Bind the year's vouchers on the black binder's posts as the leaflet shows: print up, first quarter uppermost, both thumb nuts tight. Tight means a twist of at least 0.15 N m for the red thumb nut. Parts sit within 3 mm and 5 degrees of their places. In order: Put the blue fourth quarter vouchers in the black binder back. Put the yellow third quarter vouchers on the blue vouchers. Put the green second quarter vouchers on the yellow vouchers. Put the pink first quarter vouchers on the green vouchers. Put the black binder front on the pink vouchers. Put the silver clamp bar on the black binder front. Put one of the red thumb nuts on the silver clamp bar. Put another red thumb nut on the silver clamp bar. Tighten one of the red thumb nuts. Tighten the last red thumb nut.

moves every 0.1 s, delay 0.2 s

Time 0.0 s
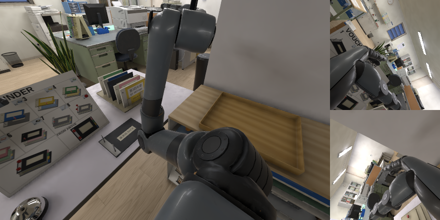C540 R512509384446485583580519556096t517487622i529606624m506607625r482607621e489597323 L403542306528482594595490470096t517513622i529394624m506393625r482393621e414612190 E448540

hold
E508500
E527500
E555501
E586502
E615502
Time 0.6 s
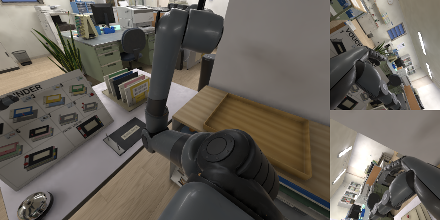C540 R521509383451485586584519551096t517487622i529606624m506607625r482607621e495597324 L408542312534482592593490464096t517513622i529394624m506393625r482393621e412612195 E452540

E637503
E652503
E658503
E654503
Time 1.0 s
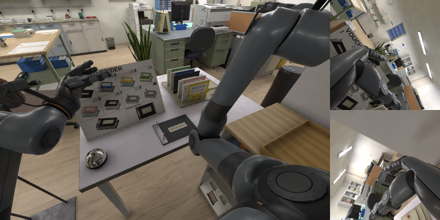C541 R594508355498485599598519504096t517487622i529606624m506607625r482607621e542597315 L460542346574482564564490424096t517513622i529394624m506393625r482393621e407611243 E481541

E642502
E623502
E596502
E563501
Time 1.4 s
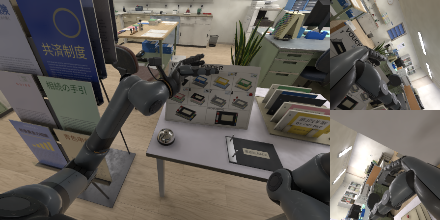C541 R651508271560485579580519443096t517487622i529606624m506607625r482607621e586596272 L541542347598482505503490401096t517513622i529394624m506393625r482393621e435611298 E519542

hold
hold
hold
hold
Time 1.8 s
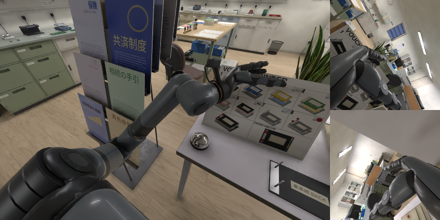C542 R657508229579485560561519423096t517487622i529606624m506607625r482607621e595596247 L572542332596482478476490403096t517513622i529394624m506393625r482393621e457611313 E534542

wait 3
E492502
E469505
E436509
E404513
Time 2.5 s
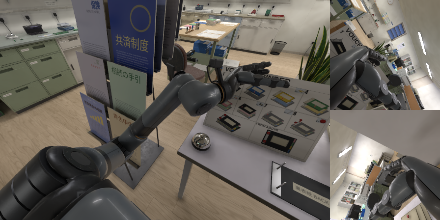C542 R657508228579485559561519423096t517487622i529606624m506607625r482607621e595596247 L572542332596482478476490404096t517513622i529394624m506393625r482393621e457611313 E535542

E384516
E381517
E396515
E426510
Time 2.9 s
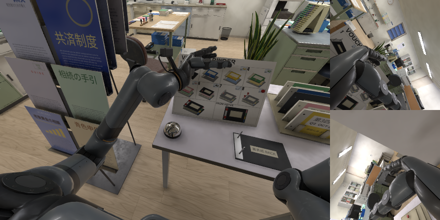C545 R648507282554485583584519449096t517487622i529606624m506607625r482607621e583595278 L532541350598482512510490401096t517513622i529394624m506393625r482393621e430610294 E515545

hold
hold
hold
hold
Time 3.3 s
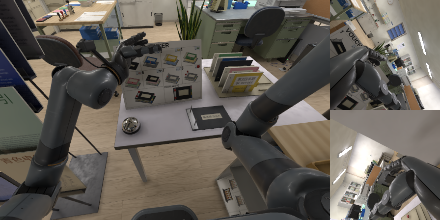C548 R619506333520485597597519483096t517487622i529606624m506607625r482607621e559594305 L486540354587482547546490412096t517513622i529394624m506393625r482393621e412609264 E493548

hold
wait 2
R487498511498496494500 L493515480501502485500
R474496523497492488500 L484529462502503471500
R468495526496490487500 L470529458503499467500e534539409
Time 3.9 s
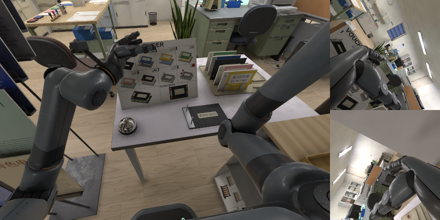C548 R617506335518485597597519485096t517487622i529606624m506607625r482607621e558594306 L484540353586482548547490413096t517513622i529394624m506393625r482393621e411609262 E492548

R468496526496490487500 L459525463502493468500e552529409
R470497526496490486500 L451526470500487472500e552514416
R469498526496490486500 L448528475498484476500
R467497525496489486500 L448533477496483480500
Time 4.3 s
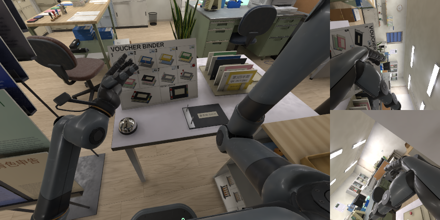C548 R603504346502488599600499498096t517487622i529606623m506607625r482607621e557598303 L472550337568445549541473413096t517513622i529394623m506393625r482393621e426624227 E492548

R466497525496489485500e507504496 L450537478495483482500
R467498524496489485500e509502497 L455542478493484485500e541482452
R467498523496489485500e508500499 L461547479490486487500
R466498522496489485500 L467553479488488488500
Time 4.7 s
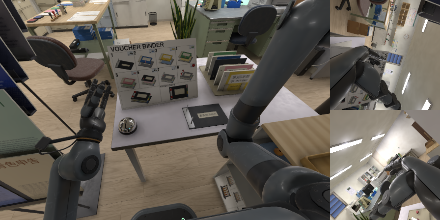C548 R588503357485496599597478514096t517487622i529606623m506607625r482607621e558601301 L448564328535432565550454426096t517513622i529394623m506393625r482393621e444622199 E492548

R465499522495489485500 L473556479488490489500
R464499521495489484500 L480558479487493490500
R463499520496489484500 L487559479486495491500
R463499519496488485500 L493560479486498491500
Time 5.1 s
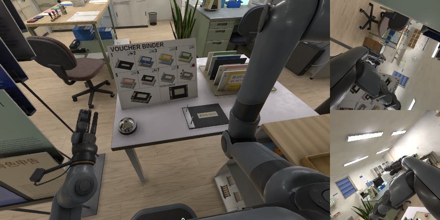C548 R572503367469508595585459531096t517487622i529606623m506607625r482607621e561600302 L432587319510441580552435445096t517513622i529394623m506393625r482393621e455612182 E492548

R463500518495488484500 L497561478485500491500
R462501517495488483500e511487508 L499561477485501491500
R462501516495488484500e510486508 L501560475485502491500
R461502515495488484500 L504559473485503492500
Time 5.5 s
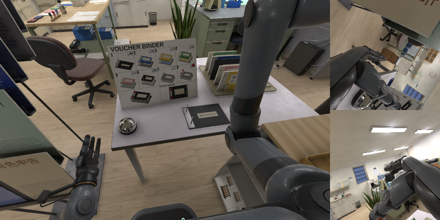C548 R555504375457523587566443548096t517487622i529606623m506607625r482607621e564596304 L428614310500459591543418463096t517513622i529394623m506393625r482393621e456604172 E492548

R460502514495488483500 L505558471485503493500
R459503513495488483500 L504556468485503493500
R460503512495487483500 L503554466484504492500
R459503510495487483500 L503553463484504492500
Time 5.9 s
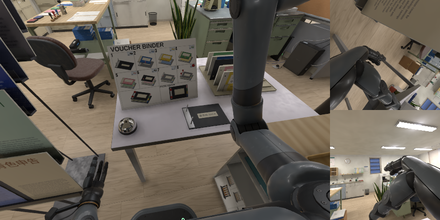C548 R537506382451542576540433563096t517487622i529606623m506607625r482607621e567589308 L430641299500480598531407481096t517513622i529394623m506393625r482393621e450598166 E492548

R459504508495488483500 L502552461484503493500
R458505507495488483500 L500550458484503494500
R459506506495487483500 L498547456484503494500e474490497
R458506505495487483500 L495544454484502495500
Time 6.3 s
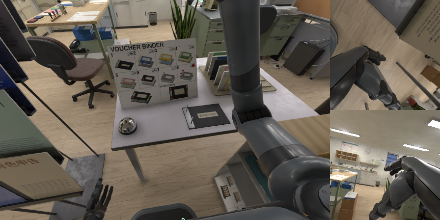C548 R519508386451560563509432573096t517487622i529606623m506607625r482607621e566580313 L431666283504503600519402502096t517513622i529394623m506393625r482393621e442593162 E492548

R457506503495488483500 L492543453484502496500
R457507501495488483500 L490540451484502496500
R461507501496488484500 L488537450484502496500
R476504500498493490500 L485534448484501498500
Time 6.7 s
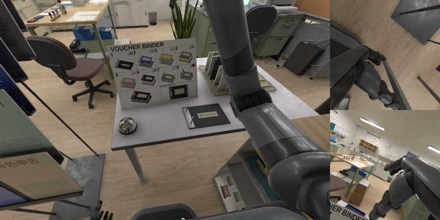C548 R501512388458577549478440577096t517487622i529606623m506607625r482607621e562568318 L430687262509526596512404525096t517513622i529394623m506393625r482393621e430588161 E492548

R492501499499498497500 L482531447484500499500
L479528445484500499500
L476526445484500500500
L472524445485500502500
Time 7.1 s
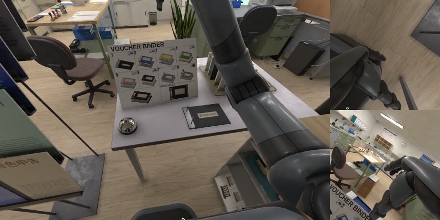C548 R490514388466585541461448576096t517487622i529606623m506607625r482607621e557561320 L424703239511548587508412547096t517513622i529394623m506393625r482393621e421584163 E492548

L471521445485499503500
L469517446486499504500
L469515447487499505500
L469515447488500508500
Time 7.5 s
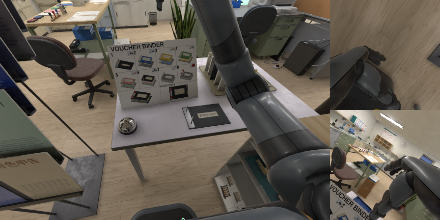C548 R490514388466585541461448576096t517487622i529606623m506607625r482607621e557561320 L412714215510567574509425566096t517513622i529394623m506393625r482393621e416582164 E492548

L472516447489501510500
L485521449492504512500
L503526456497507514500
L530527476503509512500
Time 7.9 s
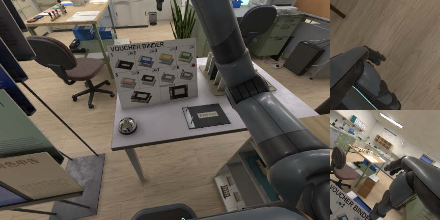C548 R490514388466585541461448576096t517487622i529606623m506607625r482607621e557561320 L399722191502579561517440578096t517513622i529394623m506393625r482393621e416584165 E492548

L551525498507511509500
L561521514509511506500
L559515519510510503500
L538509514506506501500
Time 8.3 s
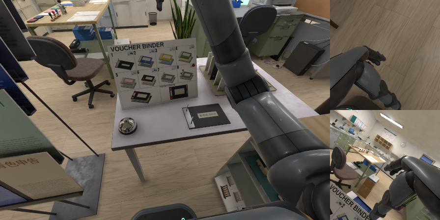C548 R490514388466585541461448576096t517487622i529606623m506607625r482607621e557561320 L409733180497577563537442573096t517513622i529394623m506393625r482393621e429595167 E492548

hold
L501500500500500500500
hold
hold
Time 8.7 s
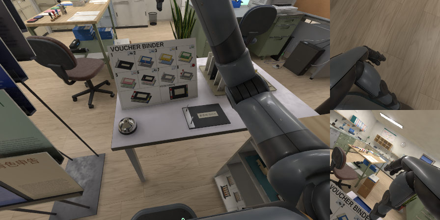C548 R490514388466585541461448576096t517487622i529606623m506607625r482607621e557561320 L426737186500571570545437563096t517513622i529394623m506393625r482393621e437601170 E492548

B500500499
B500500493
B500500481
R501500500 L500500501 B501500465
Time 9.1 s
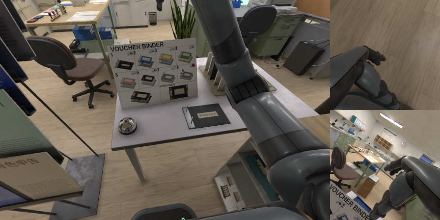C548 R490514388466585541461448576096t517487622i529606623m506607625r482607621e557561320 L426737185501571570545437563096t517513622i529394623m506393625r482393621e437601169 E492548

B501500452
R503500501 B501500442
L499500501 B501500435
B502500429
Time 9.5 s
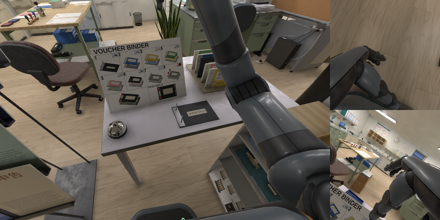C548 R490514388466585541461448576096t517487622i529606623m506607625r482607621e555561321 L426737186501571570545437563096t517513622i529394623m506393625r482393621e438601168 E492548

B502500426
B502500426
B501500429
B501500433
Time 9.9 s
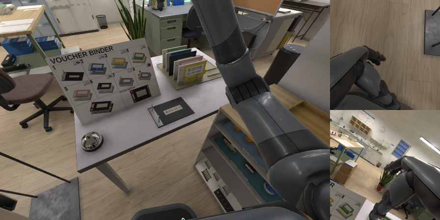C548 R491514388466585541461448576096t517487622i529606623m506607625r482607621e554561321 L425737186501571570545437563096t517513622i529394623m506393625r482393621e438601168 E492548

B501500441
B501500451
B501500464
L501500499 B501500477
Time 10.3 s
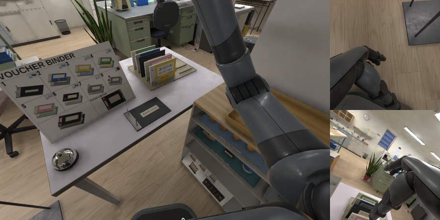C548 R491514388465584541461447576096t517487622i529606623m506607625r482607621e555561321 L425737186501571570545437563096t517513622i529394623m506393625r482393621e438601168 E492548

R498500500 B501500491
R497500500 B505500501
B516500508
B528500512
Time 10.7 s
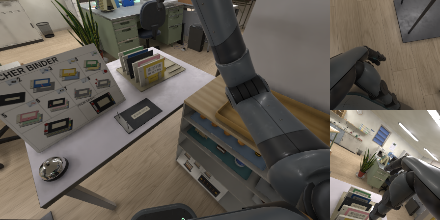C548 R490514388465584541461447576096t517487622i529606623m506607625r482607621e557561320 L425737186501571570545437563096t517513622i529394623m506393625r482393621e437601170 E492548

L499499501500500500500 B540501516
B549501519
L500500500 B556501521
R499500500 B561501523
